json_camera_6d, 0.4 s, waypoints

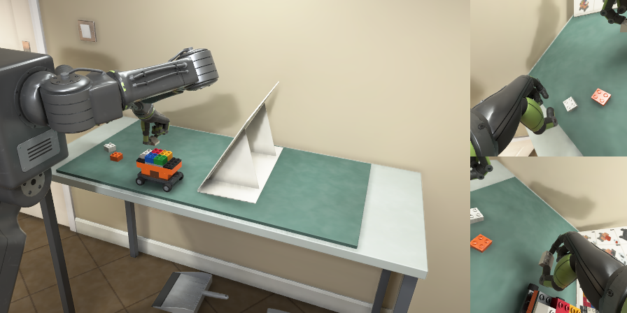R -280 -50 1372, -4 89 46, 35 -41 84, 16, tips 17 25 106, 17 68 108, 6 45 63, -10 42 56, -22 42 51. L -488 -116 1479, -4 89 45, -69 30 -66, 11, tips 17 -29 106, 18 -66 108, 7 -43 75, -9 -40 66, -21 -39 60. Base. Camera 693, 4 -89 -45
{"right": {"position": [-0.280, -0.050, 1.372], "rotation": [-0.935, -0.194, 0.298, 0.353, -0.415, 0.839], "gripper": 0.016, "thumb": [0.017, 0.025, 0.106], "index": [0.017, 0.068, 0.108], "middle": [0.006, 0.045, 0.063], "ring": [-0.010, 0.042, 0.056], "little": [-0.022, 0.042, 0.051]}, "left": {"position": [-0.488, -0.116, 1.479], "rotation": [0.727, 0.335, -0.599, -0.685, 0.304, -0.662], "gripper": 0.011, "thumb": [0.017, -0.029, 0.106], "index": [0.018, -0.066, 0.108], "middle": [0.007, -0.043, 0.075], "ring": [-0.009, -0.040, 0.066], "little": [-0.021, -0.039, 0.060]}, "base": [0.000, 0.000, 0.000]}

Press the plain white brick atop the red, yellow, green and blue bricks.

{"right": {"position": [-0.227, -0.039, 1.287], "rotation": [-0.935, -0.190, 0.299, 0.352, -0.408, 0.842], "gripper": 0.001, "thumb": [0.017, 0.032, 0.104], "index": [0.018, 0.060, 0.105], "middle": [0.006, 0.045, 0.063], "ring": [-0.010, 0.042, 0.057], "little": [-0.021, 0.042, 0.051]}, "left": {"position": [-0.477, -0.079, 1.494], "rotation": [0.727, 0.335, -0.599, -0.685, 0.306, -0.661], "gripper": 0.011, "thumb": [0.017, -0.028, 0.106], "index": [0.017, -0.066, 0.107], "middle": [0.007, -0.043, 0.075], "ring": [-0.009, -0.040, 0.067], "little": [-0.021, -0.039, 0.060]}, "base": [0.000, 0.000, 0.000]}
